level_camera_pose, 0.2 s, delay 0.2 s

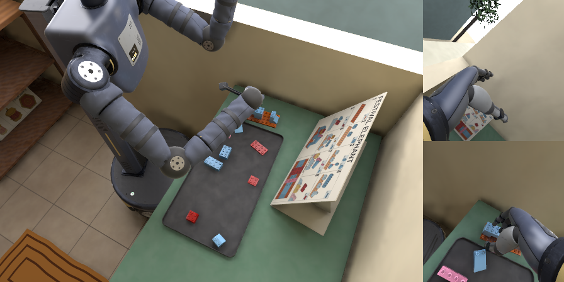R 75 917 723, -22 97 10, 42 0 91, 28, tips 15 18 125, 15 78 126, 6 43 74, -10 40 66, -21 39 59. L 185 426 715, 16 1 -99, -99 -5 -16, 96, tips 15 12 123, 21 -106 124, 4 -106 125, -13 -107 122, -28 -104 102. Camera 1785, -5 85 53, 100 5 0
R519729431478597510542500591028t500500500i500500500m500500500r500500500l500500500 L546607429516501401401495484096t500500500i500500500m500500500r500500500l500500500

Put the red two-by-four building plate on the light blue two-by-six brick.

R519728431478597510542500591027i500497500l499500499 L546606429516501401401495484096
